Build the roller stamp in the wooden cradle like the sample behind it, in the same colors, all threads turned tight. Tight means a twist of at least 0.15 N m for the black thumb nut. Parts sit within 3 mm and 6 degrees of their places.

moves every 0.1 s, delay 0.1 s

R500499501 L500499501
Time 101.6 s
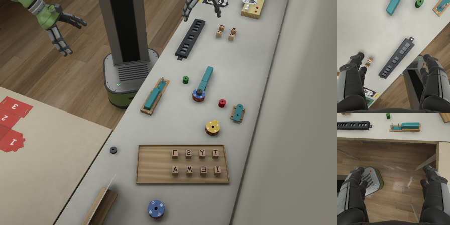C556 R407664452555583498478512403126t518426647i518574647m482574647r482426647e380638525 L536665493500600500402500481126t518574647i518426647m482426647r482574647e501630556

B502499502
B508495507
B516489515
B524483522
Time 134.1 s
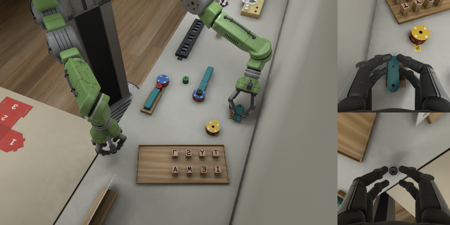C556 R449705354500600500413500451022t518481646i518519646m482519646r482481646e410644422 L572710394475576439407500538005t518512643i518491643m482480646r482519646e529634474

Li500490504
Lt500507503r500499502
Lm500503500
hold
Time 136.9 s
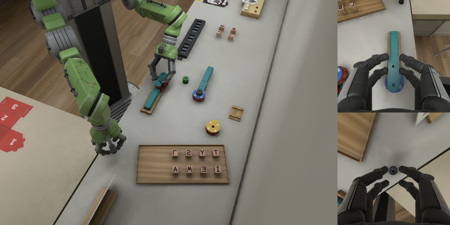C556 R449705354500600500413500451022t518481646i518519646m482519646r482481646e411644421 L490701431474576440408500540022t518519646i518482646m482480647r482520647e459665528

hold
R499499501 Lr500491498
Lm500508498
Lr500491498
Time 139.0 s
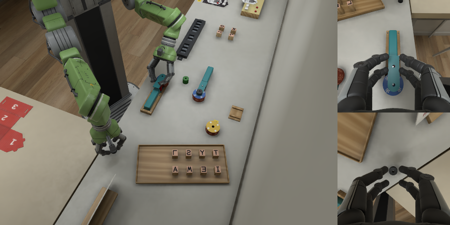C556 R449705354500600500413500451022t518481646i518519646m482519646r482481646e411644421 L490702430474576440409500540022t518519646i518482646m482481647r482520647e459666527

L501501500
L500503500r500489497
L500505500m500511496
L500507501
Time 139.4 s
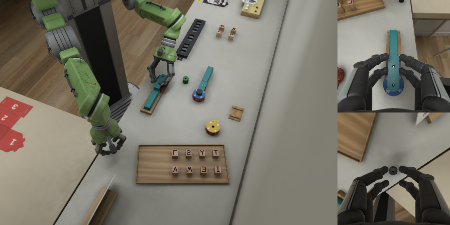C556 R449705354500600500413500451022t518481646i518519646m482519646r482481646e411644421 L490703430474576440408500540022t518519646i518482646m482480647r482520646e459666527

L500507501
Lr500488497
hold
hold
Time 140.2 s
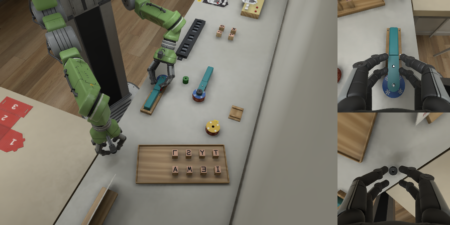C556 R449705354500600500413500451022t518481646i518519646m482519646r482481646e411644421 L490705430474576440408500540028t518523647i518478646m482480646r482520646e459666528

Li500497500r500499498
Lm500500499r500500499
Lr500501500
Lm500499500r500501501
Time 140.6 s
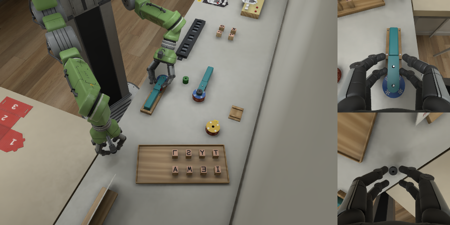C556 R449705354500600500413500451022t518481646i518519646m482519646r482481646e411644421 L490705430474576440408500540036t518526647i518474646m482478645r482521645e459666528

Lm500498501r500502501
Lm500497501r500503501
Lm500497501r500504501
Lm500497501
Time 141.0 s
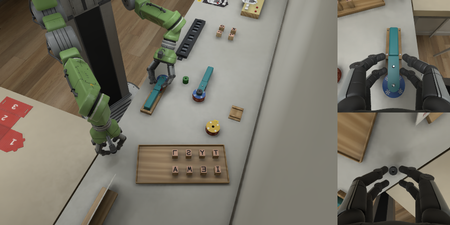C556 R449705354500600500413500451022t518481646i518519646m482519646r482481646e411644421 L490705430474576440408500540036t518526647i518474646m482476646r482524646e459666528

R499503502 L500494501
R499511504500500501500 L500485501
R499516505 L508475498
R500517503 L520468493
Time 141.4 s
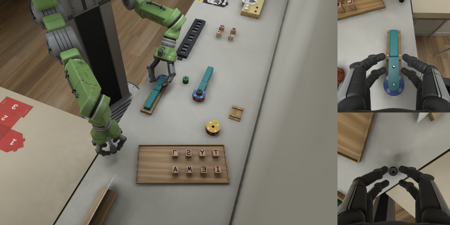C556 R449708355499600500413500451022t518481646i518519646m482519646r482481646e411645422 L490701430474576440408500539036t518526647i518474646m482474646r482526646e459666527

R500515501499500500500 L533466488
R500514500 L543471484501499500500
R500510501t500505500i500496500m500495500r500505500 L548478483
L550482482501499499500
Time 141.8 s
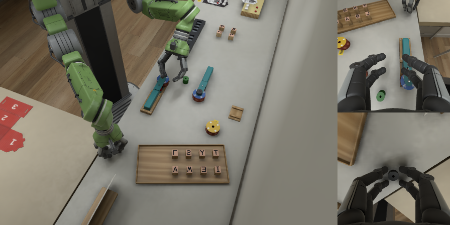C556 R449714355499600499413499451020t518482646i518519646m482519646r482482646e411648422 L507688423474576441408499539036t518526647i518474646m482474647r482526646e471662513

Rt500504500i500495500m500495500 L551485482
Rt500505500i500495500m500495500r500504500 L551487482501499499500
Ri500495500m500495500r500504500 L551490482
Rt500504500i500495500m500495500r500504500 L552491481501499499500e541486471
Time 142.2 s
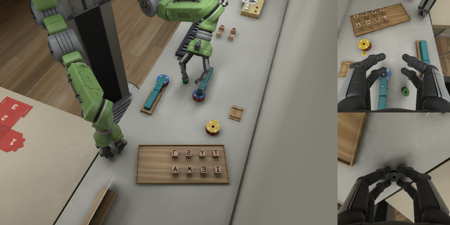C556 R449714355499600499413499451008t518488646i518513646m482512646r482487646e410648422 L529683416475577441408499539036t518526647i518474646m482474647r482526646e488656500

Rt500504500i500495500m500495500r500504500e500502500 L551493481501499499500e542486472
Rt500504500i500495500m500495500r500504500 L550493481501499498500
Rt500504500i500495500m500495500r500504500 L544495484
Rt500504500i500496500m500496500r500504500 L533496488
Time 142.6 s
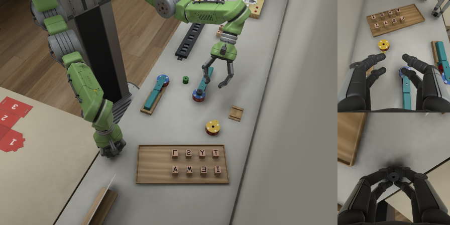C556 R449714355499600499413499451000t518493647i518508647m482507647r482491646e410649422 L549680408476578443408499538036t518526647i518474646m482474647r482526646e504649490

Rt500501499i500498499m500498499r500501499 L519499493500499499500
Rt500504498i500493497m500494497r500506497 L508499497
Rt500509496i500487494m500487494r500512495
Rt500510496i500485494m500486494r500514495
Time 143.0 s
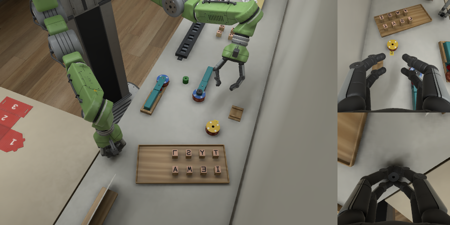C556 R449714355499600499413499451000t519494646i518506646m482505646r482493646e410649422 L555680406476578442407500538036t518526647i518474646m482474647r482526646e508646487

Ri500486494r500513495
hold
hold
L499501500
hold
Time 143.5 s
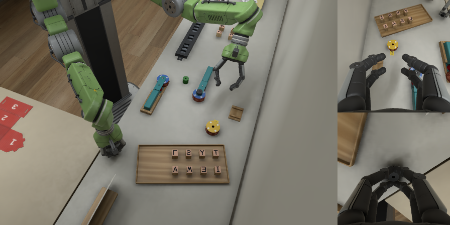C556 R449714355499600499413499451000t519494646i518506646m482505646r482493646e410649422 L555680406477578442407500538036t518526647i518474646m482474647r482526646e508646487

hold
hold
R499492502501499500500
R501482505501498500500
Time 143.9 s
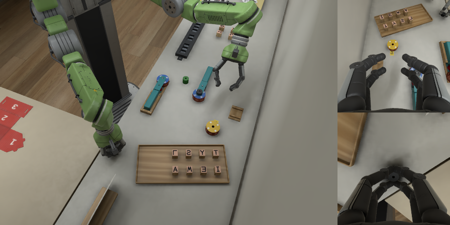C556 R449714355499600499413499451000t519494646i518506646m482505646r482493646e410649422 L554681406477578442407500537036t518526647i518474646m482474647r482526646e508647487

R507471514500493500500
R512468526500488501500
R516471534500484500500
R518478538500482500500
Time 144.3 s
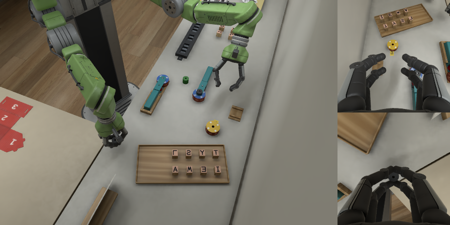C556 R452703362499600499420499441000t519494646i518506646m482505646r482493646e410645426 L554681406477578442407500538036t518526647i518474646m482474647r482526646e508647487

R519484539501481500500
R519487539501481501500
R518490539501481500500
R518492539501481500500
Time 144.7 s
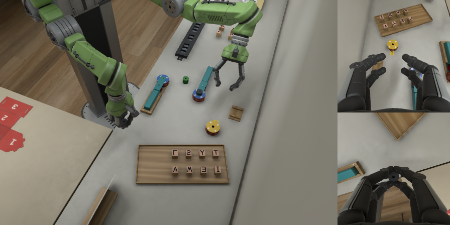C556 R461696380499600499441498419000t519494646i518506646m482505646r482493646e409644436 L555681406477578442407500538036t518526647i518474646m482474647r482526646e508647487

R518494539501481500500
R519495539501481500500
R518496539501481500500
R518496539501481500500
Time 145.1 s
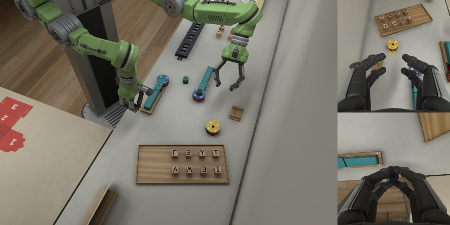C556 R468694394499600499461499408000t519494646i518506646m482505646r482493646e408646440 L554680406477578442407500538036t518526647i518474646m482474647r482526646e508647487

R518497538501481500500
R518499538501481500500
R518500538501481500500
R518500539501481500500
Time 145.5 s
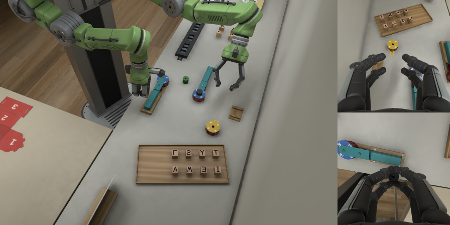C556 R477694411499600499491499400000t519494646i518506646m482505646r482493646e409646444 L555681406477578442407500538036t518526647i518474646m482474647r482526646e508647487

R519501539501482500500
R518503538501482500500
R517506537501482499500
R516508535501482499500
